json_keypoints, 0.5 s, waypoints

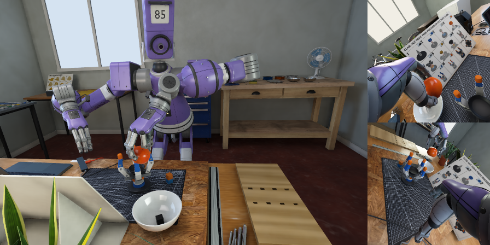R 416 -258 171, 0 -1 -100, 70 71 -1, 96, tips 15 -12 123, 21 106 124, 4 106 125, -13 107 122. L 558 23 210, 5 -12 -99, -90 43 -10, 49, tips 15 -15 124, 24 -78 125, 7 -78 125, -10 -43 56. Base. Camera 1081 223 479, -94 -11 -32, -11 99 -4
{"right": {"points": [416.6, -257.1, 290.6, 375.6, -299.1, 170.9, 457.1, -216.6, 170.3], "thumb": [15.1, -12.1, 123.0], "index": [21.1, 105.7, 124.2], "middle": [4.0, 106.4, 125.3], "ring": [-12.5, 106.8, 121.6]}, "left": {"points": [551.9, 38.0, 329.3, 527.0, 38.2, 207.0, 588.4, 8.5, 213.7], "thumb": [14.7, -14.9, 124.4], "index": [23.5, -78.3, 125.3], "middle": [6.6, -78.4, 125.5], "ring": [-9.9, -42.8, 55.7]}, "base": [0.0, 0.0, 0.000]}

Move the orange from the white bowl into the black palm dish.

{"right": {"points": [416.6, -257.4, 290.9, 375.7, -299.4, 171.2, 457.2, -216.9, 170.5], "thumb": [14.9, -12.0, 123.1], "index": [21.1, 105.6, 124.3], "middle": [3.9, 106.3, 125.3], "ring": [-12.6, 106.7, 121.6]}, "left": {"points": [453.4, -19.9, 334.3, 457.1, -14.1, 211.4, 505.7, -34.2, 223.9], "thumb": [15.7, -26.4, 122.8], "index": [22.9, -72.7, 124.6], "middle": [6.5, -72.7, 123.9], "ring": [-9.9, -42.5, 56.0]}}
